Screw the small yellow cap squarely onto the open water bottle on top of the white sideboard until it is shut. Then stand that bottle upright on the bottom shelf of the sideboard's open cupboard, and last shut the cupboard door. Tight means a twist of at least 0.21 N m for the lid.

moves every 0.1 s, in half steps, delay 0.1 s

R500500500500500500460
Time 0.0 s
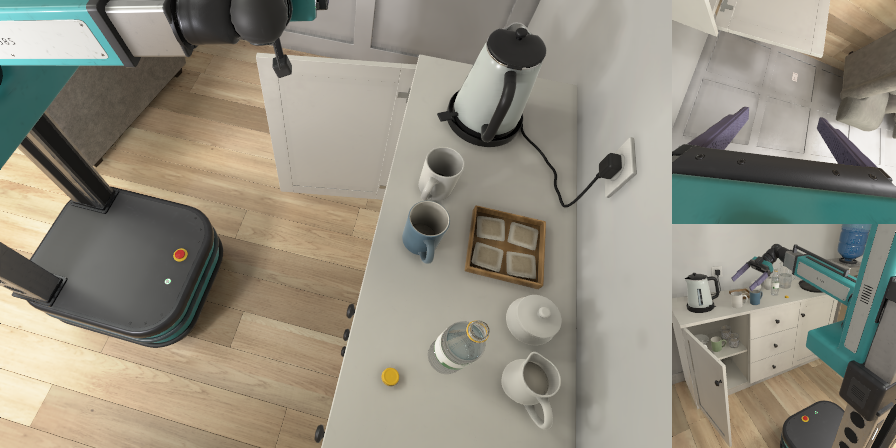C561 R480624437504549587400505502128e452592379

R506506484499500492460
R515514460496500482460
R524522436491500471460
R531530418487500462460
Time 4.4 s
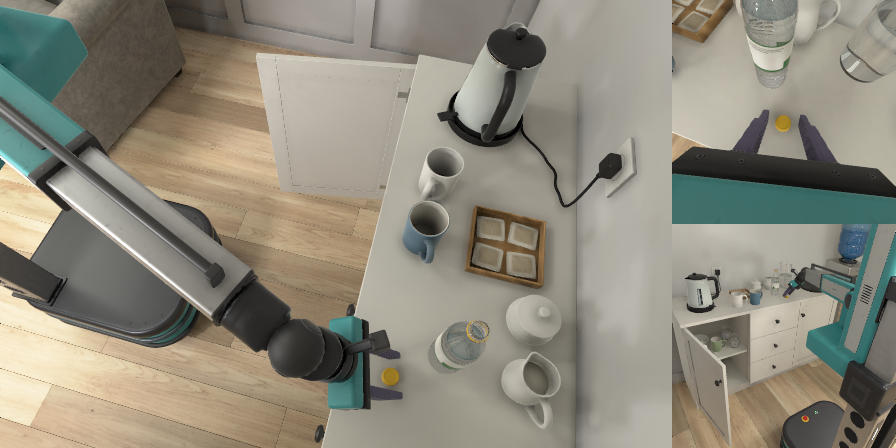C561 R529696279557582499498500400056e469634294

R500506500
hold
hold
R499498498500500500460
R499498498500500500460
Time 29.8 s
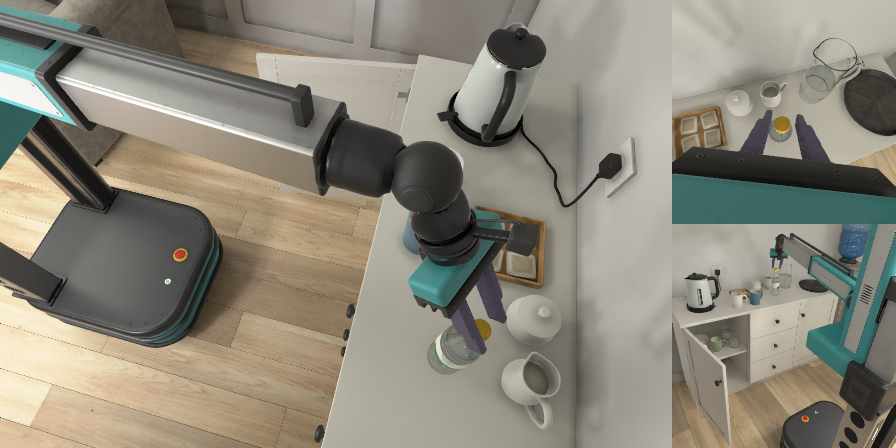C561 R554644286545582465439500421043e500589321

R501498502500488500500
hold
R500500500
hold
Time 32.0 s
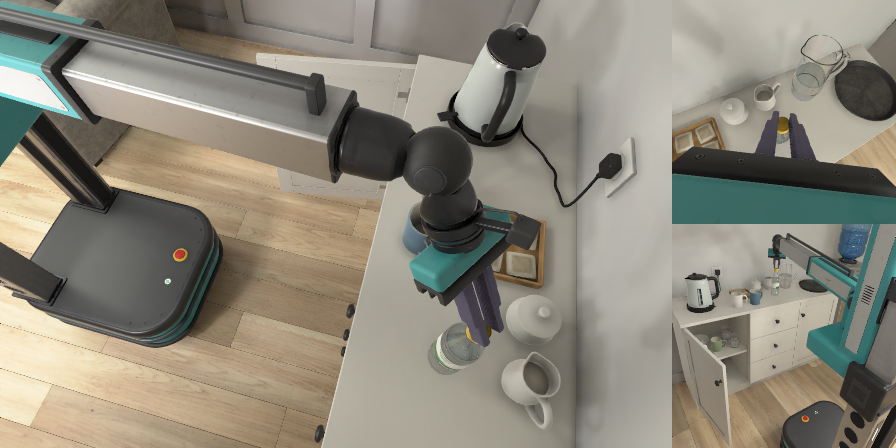C561 R554645285536580453421500439018e505591326

R499544498506548504500
R499542498506540504500
R502540499506532504500
R502540499505524502500
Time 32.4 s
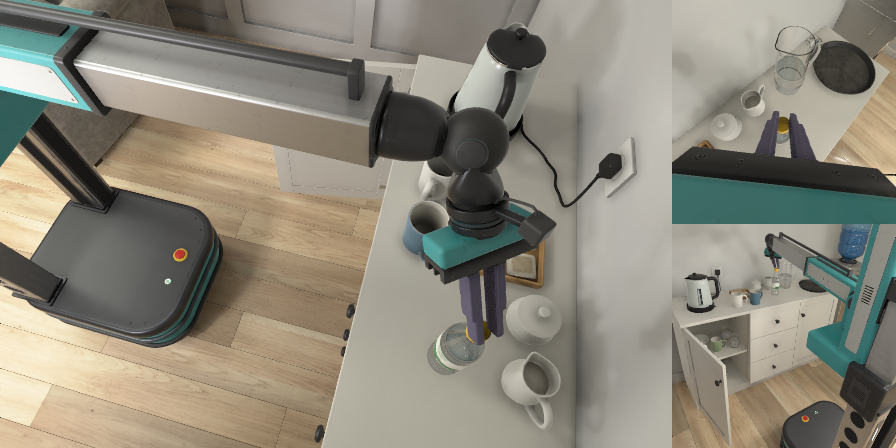C561 R553645285521580444406500466018e515591331

R504538498505516502500
hold
hold
R503520501505502502540
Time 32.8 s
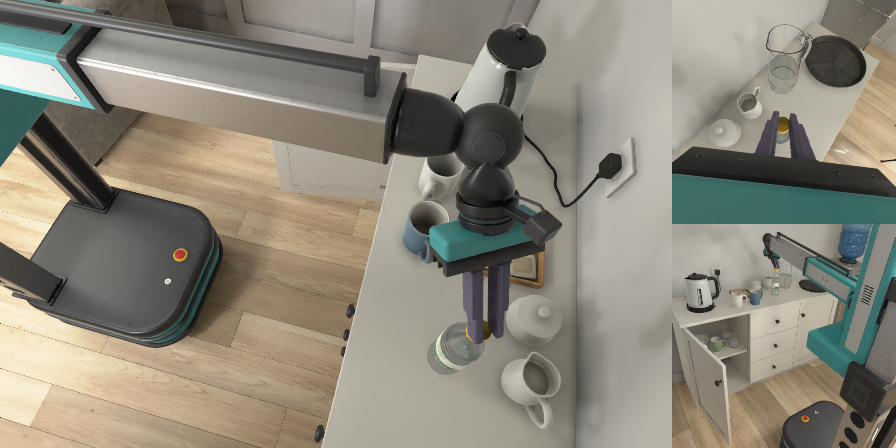C561 R553645285516580442403500474018e519591333

R501502502505502502540
R501496502505502502540
R500494500503500501540
R499496498502500499540
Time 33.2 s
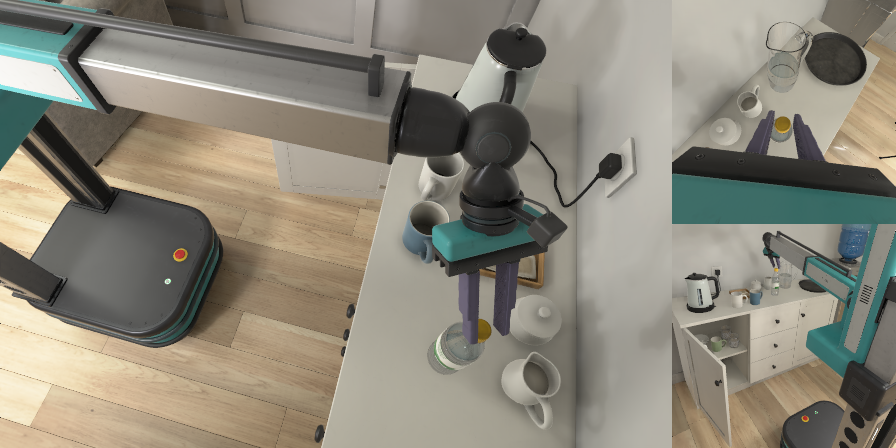C561 R553644285514582444403500475046e519589332

R499504498500498500531
R505518496496490500500
R508534494492478497500
R509550491489468494500
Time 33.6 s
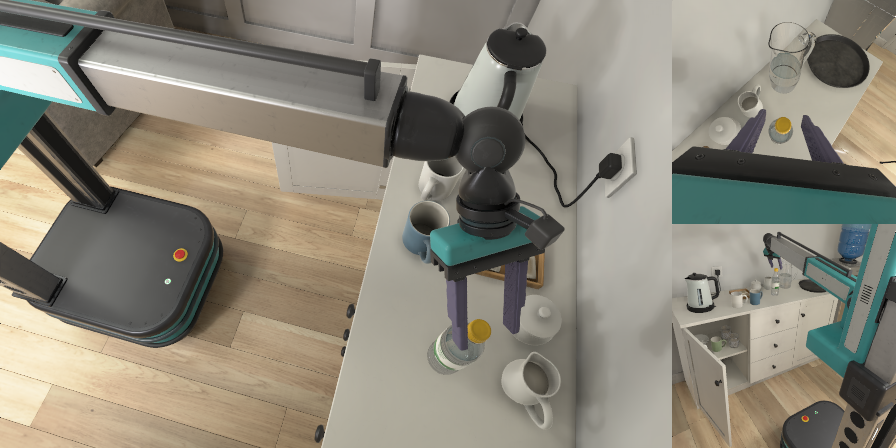C561 R554646285518581444405499469077e519591332

R509560491485462491500
R510572493482462490500
R509578496484464490500
R507580497486468489500
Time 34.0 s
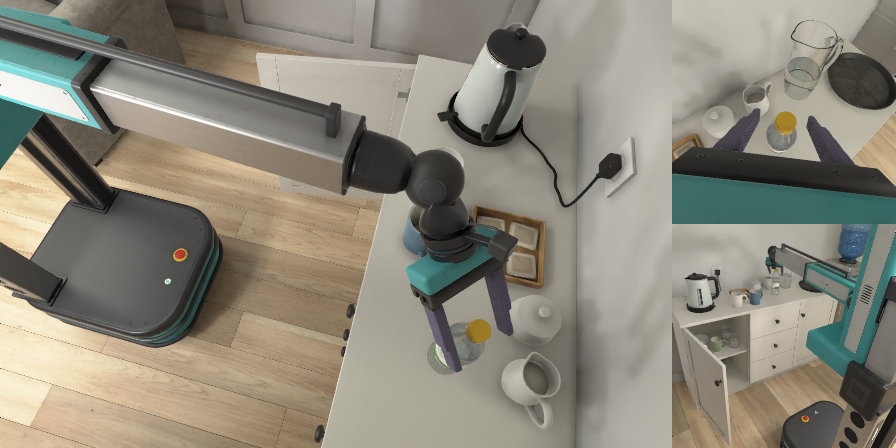C561 R556660283537573442416500445087e508606332

R506576499489474490500
R505562502490482493500
R503544501493488494500
R500524500
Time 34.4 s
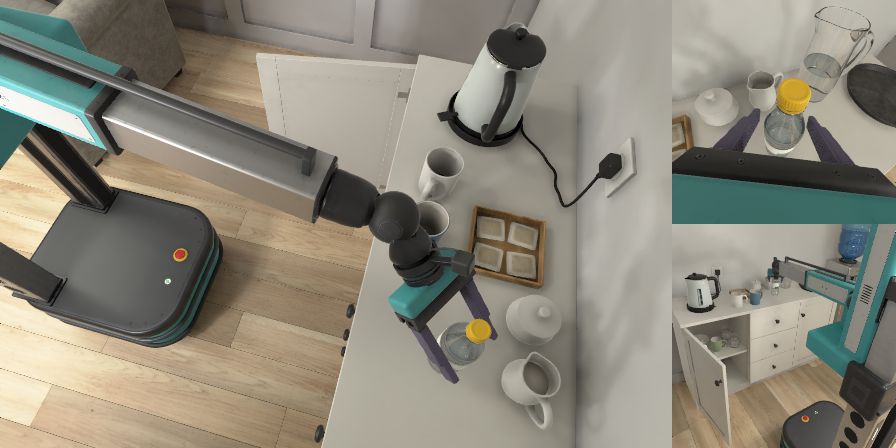C561 R557675283551565444427499432087e499625331

R500506500499498498500
hold
hold
R500502500500500500468
hold
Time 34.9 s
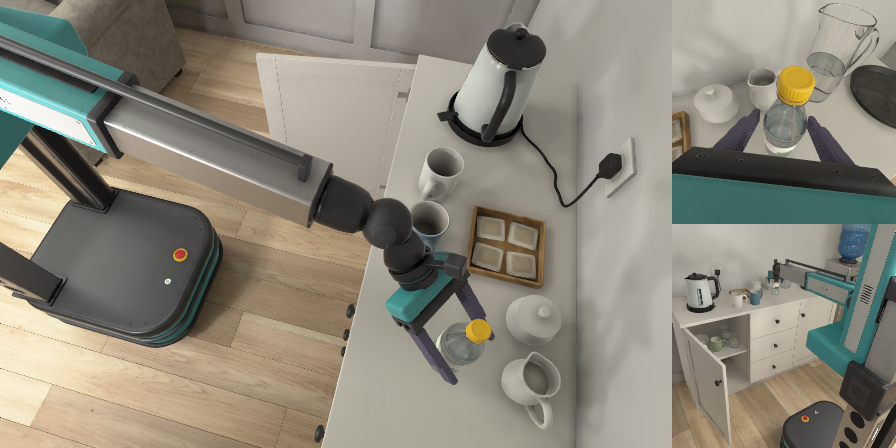C561 R557676283553564445428500431087e497628331

R500500500
hold
hold
hold
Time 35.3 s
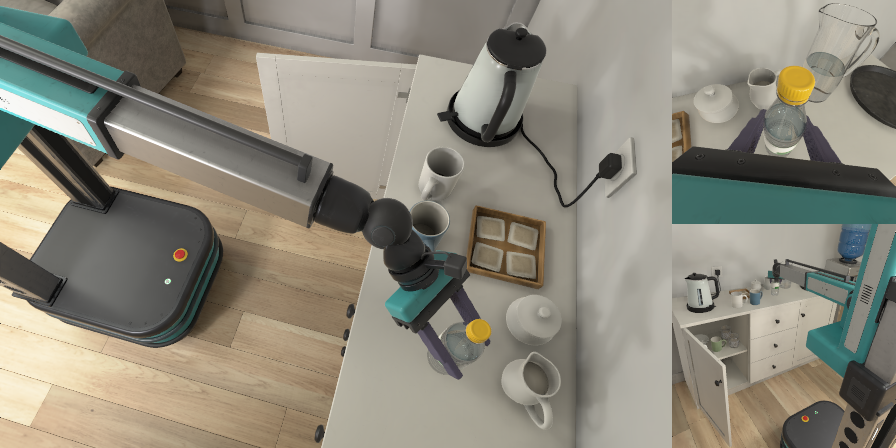C561 R557676283553564445428500431062e497629331

R500498500
R497480503
R492462510
R472458535500498500494
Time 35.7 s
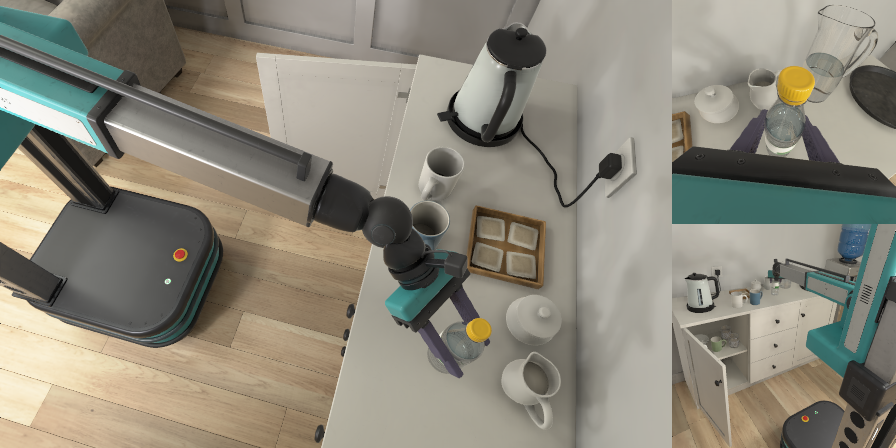C561 R557674283553564445428500431060e496627331

R447466562
R433478579
R428484583500498500500
R426486584
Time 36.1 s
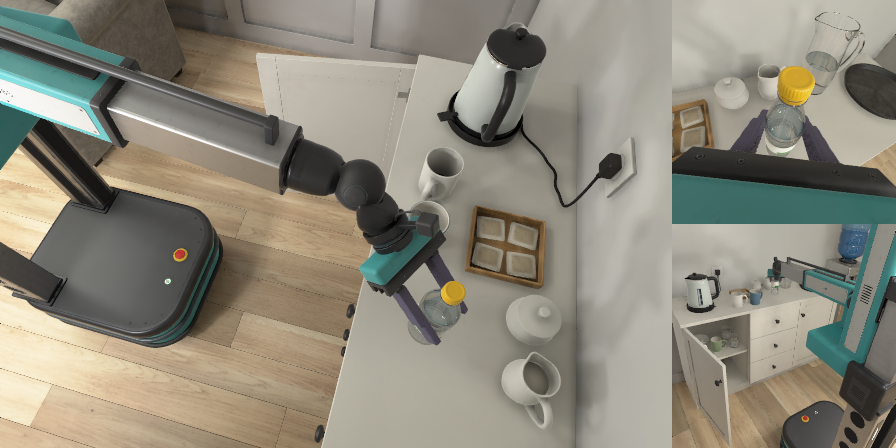C561 R546668297554564445429500430059e487621341

R426486584
R427488586500498500500
R427492586500496500500
R428498588500494500500
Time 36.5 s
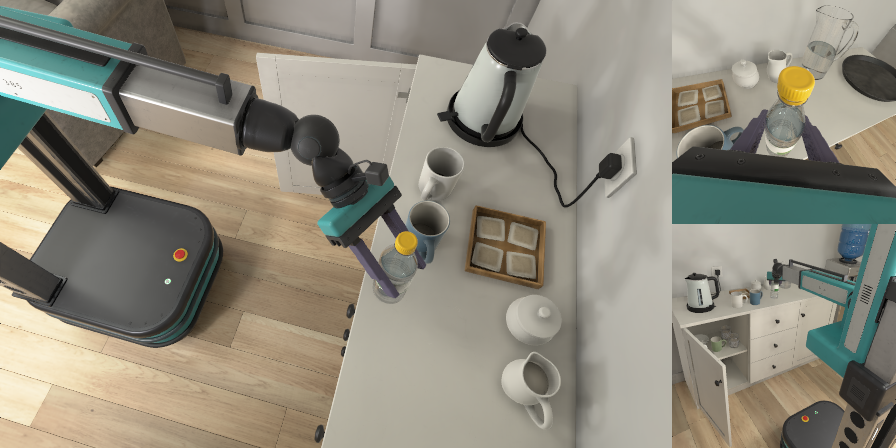C561 R530666315555564446430500429059e470619357

R431506589500492500500
R436518591501490502500
R441532588501486502500
R454550582500480500500
